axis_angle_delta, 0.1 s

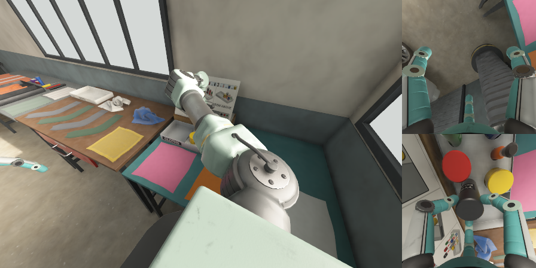R 425 -680 166, 0 0 -100, 62 78 0, 45, tips 0 -30 146, 27 16 145, -26 15 146. L 550 46 347, 0 0 -100, 0 -100 0, 142, tips 0 82 147, 71 -41 147, -71 -41 147. Base. Head -60 42. Camera 68 -73 664, 37 -64 -67, -87 -50 0

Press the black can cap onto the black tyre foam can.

right position: 0.0 0.0 0.2; rotation: 0.92 0.40 0.05 0.1; gripper: 3.0; thumb: 0.0 1.4 -0.4; index: -1.9 -1.0 -0.7; middle: 1.8 -1.1 -0.7
left position: 0.0 -0.1 0.0; rotation: -0.43 -0.90 0.11 0.1
base: 0.0 0.0 0.0
